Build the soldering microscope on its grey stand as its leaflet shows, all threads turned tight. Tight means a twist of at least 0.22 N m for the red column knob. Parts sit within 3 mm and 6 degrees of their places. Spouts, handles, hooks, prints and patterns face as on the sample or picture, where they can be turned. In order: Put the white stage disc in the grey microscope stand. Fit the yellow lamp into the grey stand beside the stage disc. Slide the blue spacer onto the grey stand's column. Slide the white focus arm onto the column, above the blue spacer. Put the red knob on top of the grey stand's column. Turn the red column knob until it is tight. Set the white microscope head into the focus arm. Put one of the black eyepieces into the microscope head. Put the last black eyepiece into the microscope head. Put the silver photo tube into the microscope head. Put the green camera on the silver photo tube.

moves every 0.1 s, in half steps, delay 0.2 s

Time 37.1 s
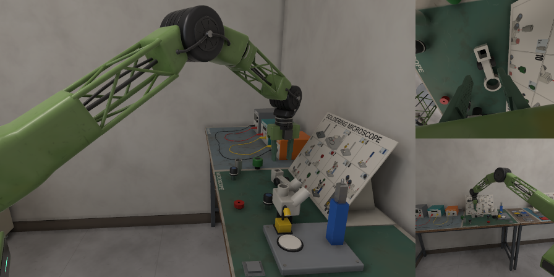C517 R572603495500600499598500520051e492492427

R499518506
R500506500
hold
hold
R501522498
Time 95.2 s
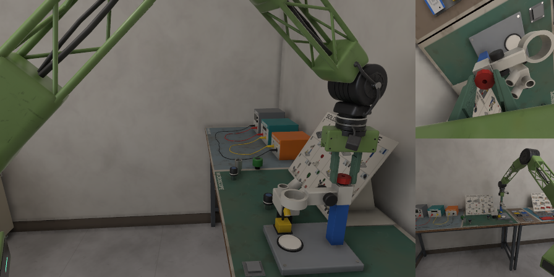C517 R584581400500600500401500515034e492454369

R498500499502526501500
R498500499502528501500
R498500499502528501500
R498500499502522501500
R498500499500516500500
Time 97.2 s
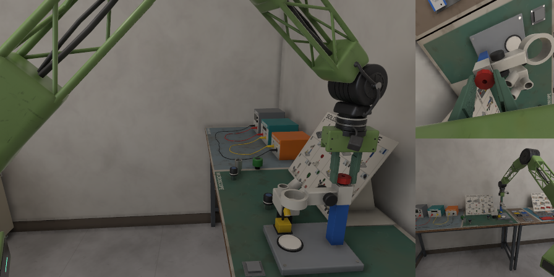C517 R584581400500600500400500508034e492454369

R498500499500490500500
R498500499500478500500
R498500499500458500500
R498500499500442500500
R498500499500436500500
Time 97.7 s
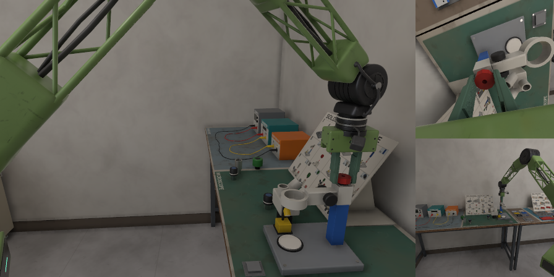C517 R584581400500600501400500500034e492454369

R498500499500436500500
R498500499500434500500
R498500499500436500500
R498500499500444500500
R498500499500454500500
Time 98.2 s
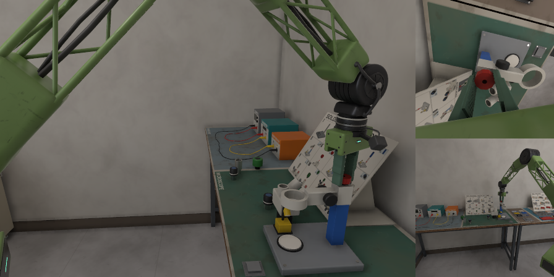C517 R584581400500600501416500446034e493454369

R500500500500474500500
hold
hold
R500500500500508500500
R500500500500518500500
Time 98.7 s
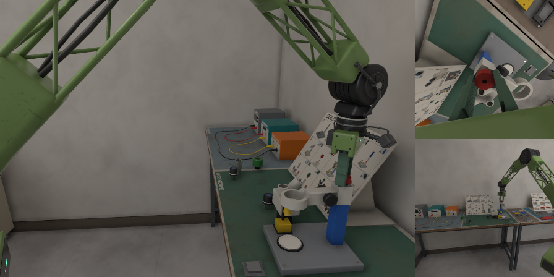C517 R584581400500600501437500422034e493454369

R500500500500520500500
R500500500500518500500
R500500500500516500500
R498500499500516500500
R498500499500516500500
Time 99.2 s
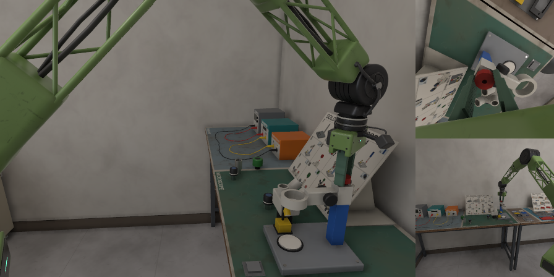C517 R584581400500600501428500431034e493454369

R498500499500516500500
R498500499500516500500
R498500499500516500500
R498500499500518500500
R498500499500518500500
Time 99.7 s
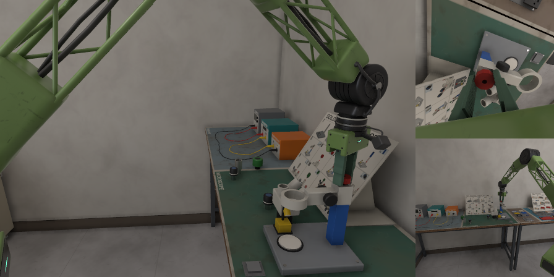C517 R584581400500600501418500443034e493454369

R498500499500516500500
R498500499500512500500
R498500499500508500500
hold
hold
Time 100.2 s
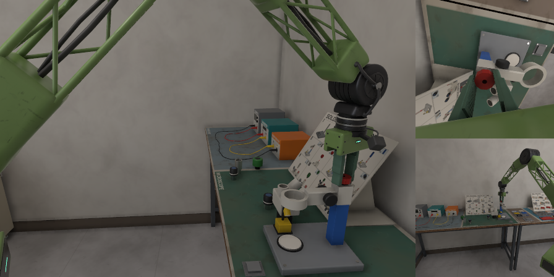C517 R584581400500600501410500455034e492454369

R498500499500508500500
R498500499500518500500
R498500499500520500500
R498500499500518500500
R498500499500518500500
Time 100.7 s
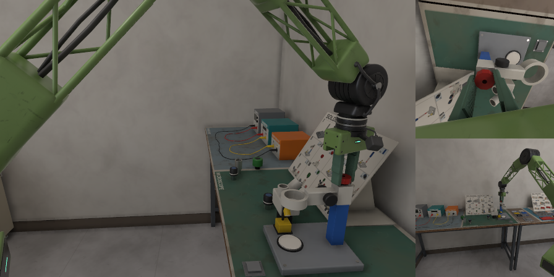C517 R584581400500600501407500463034e492454369

R498500499500516500500
R498500499500516500500
R498500499500516500500
R498500499500516500500
R498500499500518500500
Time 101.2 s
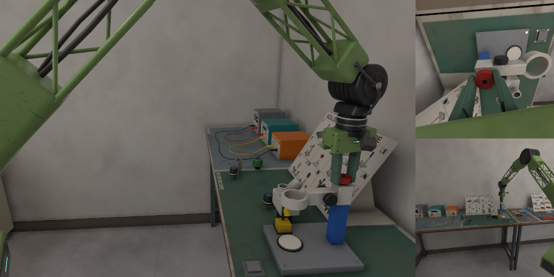C517 R584581400500600501402500479034e492454369

R498500499500518500500
R498500499500516500500
R498500499500514500500
R498500499500514500500
hold
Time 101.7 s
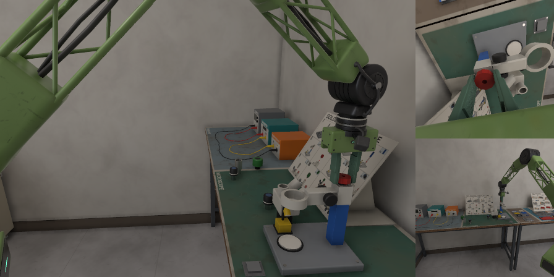C517 R584581400500600501400500494034e492454369

hold
R498500499500510500500
R498500499499520502500
R498500499499520502500
R498500499500518500500
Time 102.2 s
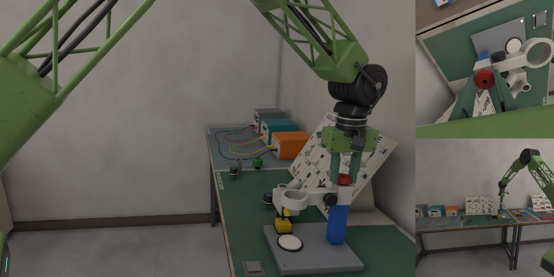C517 R584581400500600501400500503034e492454369

R498500499500516500500
R498500499499516502500
R498500499499518502500
R498500499500518500500
R498500499500516500500
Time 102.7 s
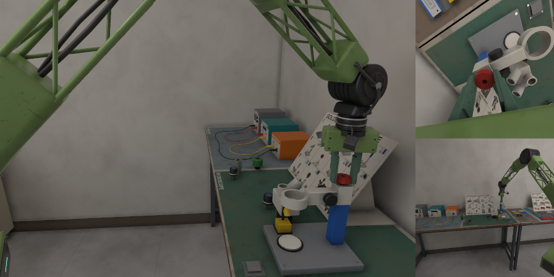C517 R584581400500600500402500520034e492454369

R498500499499516502500
R498500499499516502500
R498500499500518500500
R498500499500518500500
R498500499500514500500
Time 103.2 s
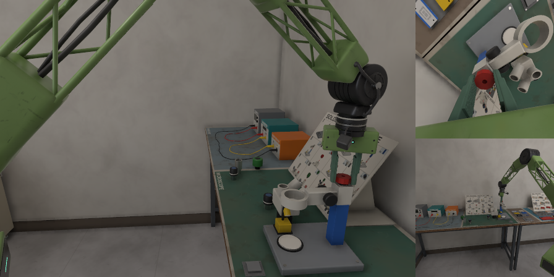C517 R584581400500600500406500535034e492454369

R498500499500510500500
hold
hold
R498500499499510502500
R498500499499520502500
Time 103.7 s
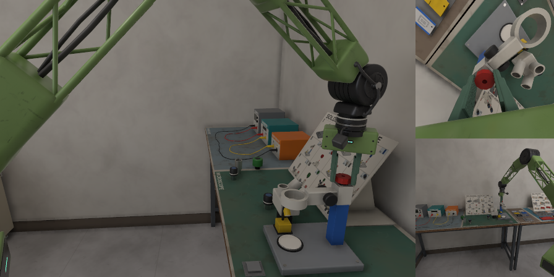C517 R584581400500600500410500544034e492454369

R498500499500522500500
R498500499500520500500
R498500499500520500500
R498500499500520500500
R498500499499522502500
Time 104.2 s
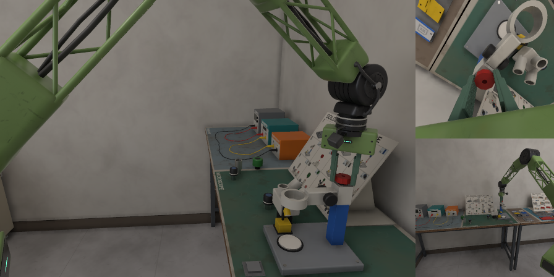C517 R584581400500600500416500555034e492454369

R498500499499522502500
R498500499500522500500
R498500499502522501500
R498500499502522501500
R500500500500522500500
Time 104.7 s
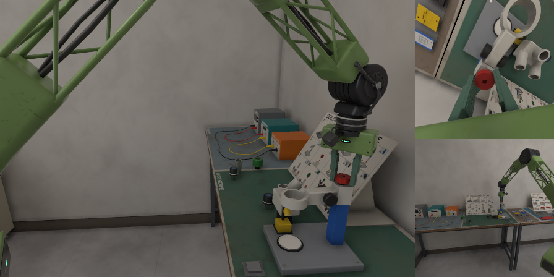C517 R584581400500600500426500567034e492454369

R500500500500520500500
R500500500500518500500
hold
hold
R500500500499504502510
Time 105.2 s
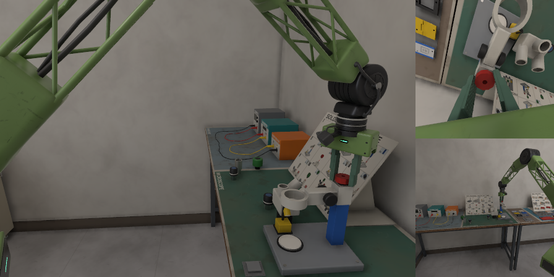C517 R584581400500600501437500577035e492454369

hold
R500500500500504500500
R500500500
hold
hold
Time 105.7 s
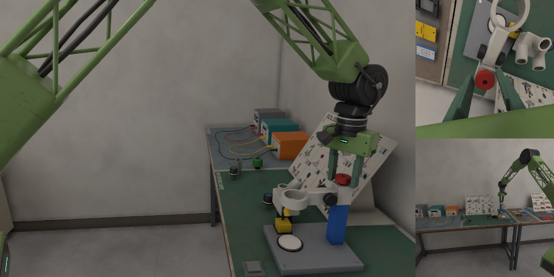C517 R584581400500600500439500579045e493454369

R500480500500500500529
R497460503500498500500
R483452518500486500500
R469460538500472500500
R453474560500454500500
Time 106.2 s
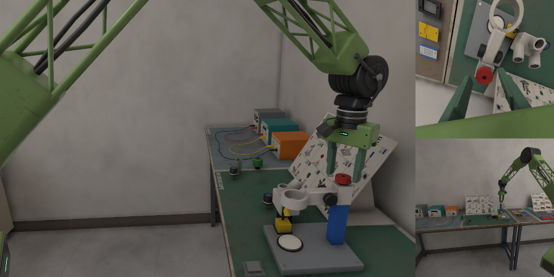C517 R583576400500600500437500578059e491452368

R439492569500438500500
R436510576500430500500
R437520574500428500500
R442536568500430500500
R452552557500438500500
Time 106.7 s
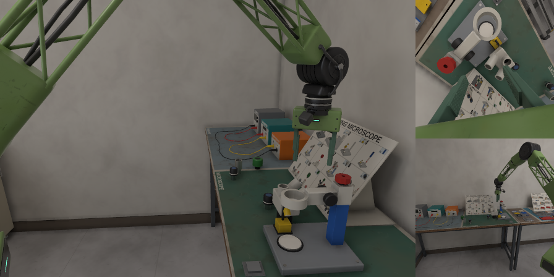C517 R568573418500600500407500536074e481446376

R469560538500458500500
R484558521500480500500
R495542506
R497524501502498501500
R498508499
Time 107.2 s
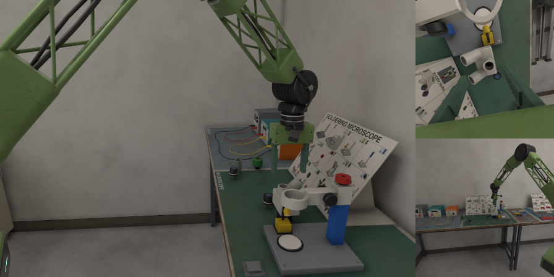C517 R559587429501600500400501496074e480449386

hold
hold
hold
R502520501
R502542501
R500566500
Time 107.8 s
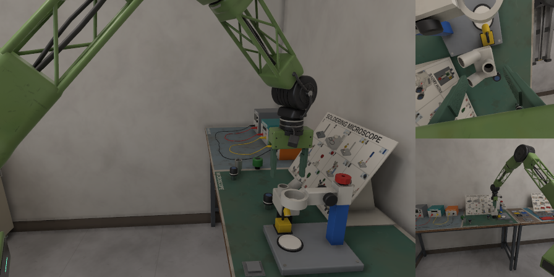C517 R559589429500600501400500495074e481451386

R499576497
R501574498
R500562500
R500540500498500499500
R500522500
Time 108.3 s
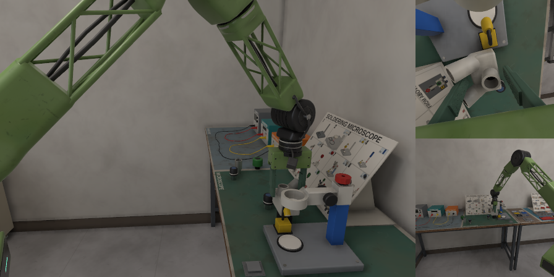C517 R559606429500600500400500496074e488459390

hold
R500500500
R500500500
hold
R500500500500500500470
hold
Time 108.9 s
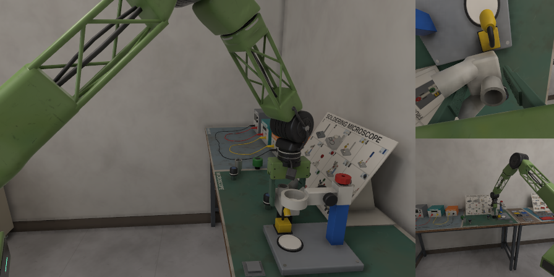C517 R559611429500600500400500496074e491462392

hold
hold
hold
hold
hold
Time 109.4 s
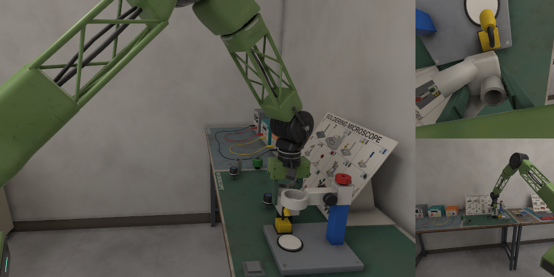C517 R559611429500600500400500496058e491462392

hold
R500480500
R500454500
R499418497
R499396493
R499394488500496500500
R498406486500488500500
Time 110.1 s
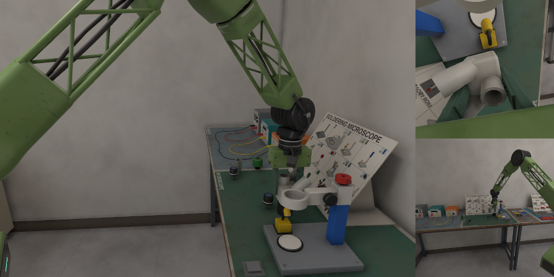C517 R559600429500600500400500496058e487457390

R499432488500468500500
R498452490500446500500
R498466490500434500500
R498470490500432500500
R498470490500432500500
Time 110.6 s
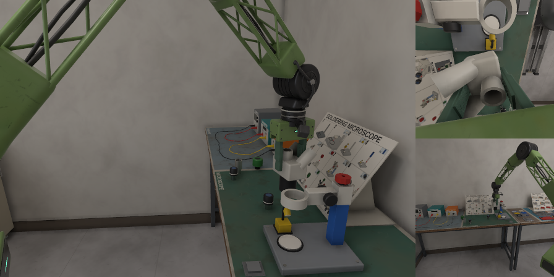C517 R558581426500600500406500465058e478447383

R498474490500430500500
R499472488500430500500
R498472486500432500500
R498472486500432500500
R496474485500432500500
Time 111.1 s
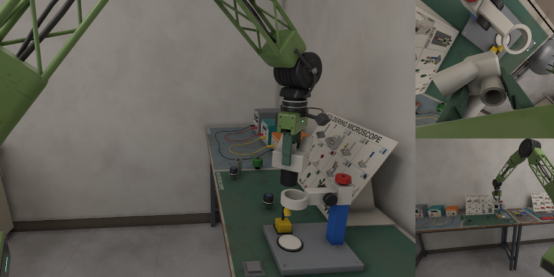C517 R558574423500600500447500415058e475443380

R497476483500432500500
R498476481500430500500
R498476481500430500500
R497476483500432500500
R496478480500432500500
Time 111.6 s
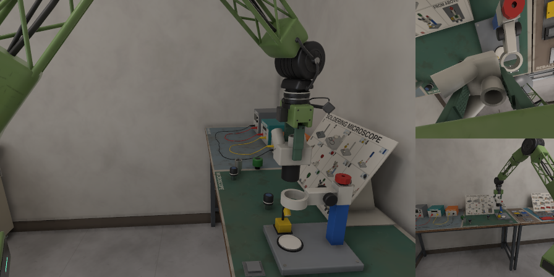C517 R557568418500600500511500401058e472439376

R495480478500430500500
R495482478500430500500
R497482479500432500500
R496482476500432500500
R496482476500430500500
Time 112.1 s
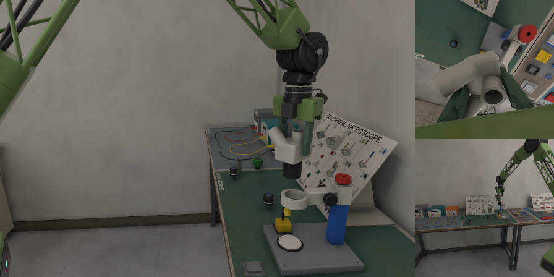C517 R556564412500600500569500428058e469436372

R496484476500430500500
R496486476500432500500
R494488466500438500500
R493494459500448500500
R493514464500470500500
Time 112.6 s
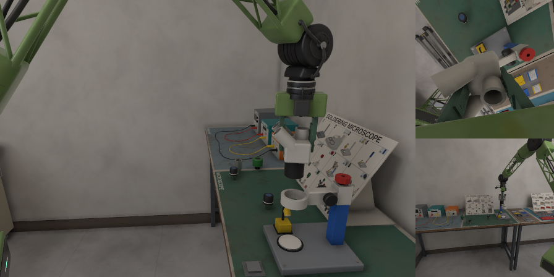C517 R555561406500600501599500485058e467433368

R496530476
R499528488
R500514496
R498504499500500500500
hold
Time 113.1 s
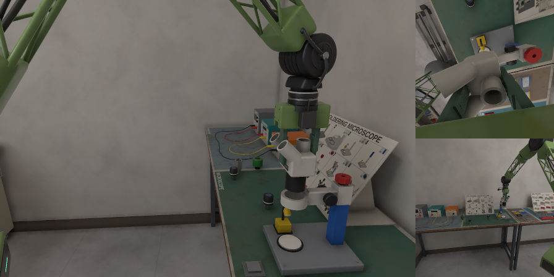C517 R554566399500600501600500504058e467433365

hold
hold
R500494500
hold
R500494500
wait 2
R500506500500498500500
R500518500
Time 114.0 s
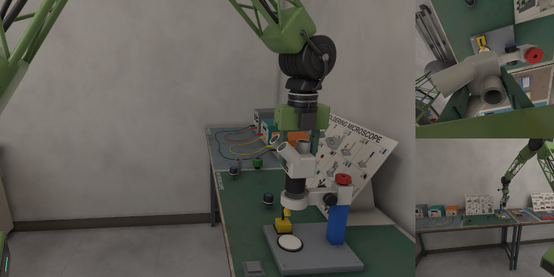C517 R554567399500600501600500504058e468433365

R500524500
R498522499
R500522500
R500524500
R500524500
